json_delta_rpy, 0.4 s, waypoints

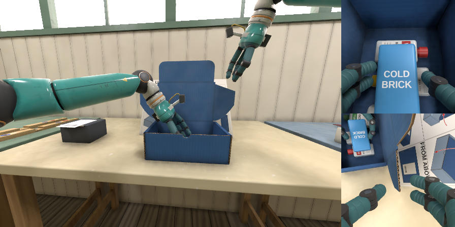R 645 -171 1055, 26 27 -93, 96 -12 24, 32, tips 0 -25 145, 12 24 147, -12 24 147. L 583 -6 844, 6 -60 -79, -100 2 -10, 63, tips 0 40 146, 12 -37 146, -12 -42 147. Base. Camera 192 9 997, 98 9 -17, 9 -100 0

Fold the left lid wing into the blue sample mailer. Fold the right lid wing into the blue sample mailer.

{"right": {"grip": 0.26, "thumb": {"thumb_x": 0.0, "thumb_y": -0.2, "thumb_z": -0.2}, "index": {"index_x": 0.0, "index_y": 0.5, "index_z": -0.3}, "middle": {"middle_x": 0.0, "middle_y": 0.7, "middle_z": -0.3}}, "left": {"position": {"x": 0.0, "y": 0.0, "z": 5.6}, "grip": 0.54, "thumb": {"thumb_x": 0.0, "thumb_y": 2.8, "thumb_z": 0.0}, "index": {"index_x": 0.0, "index_y": -5.2, "index_z": -0.1}, "middle": {"middle_x": 0.0, "middle_y": -1.1, "middle_z": -0.1}}, "base": {"forward": 0.2, "left": 0.1, "turn_left": 0.0}}
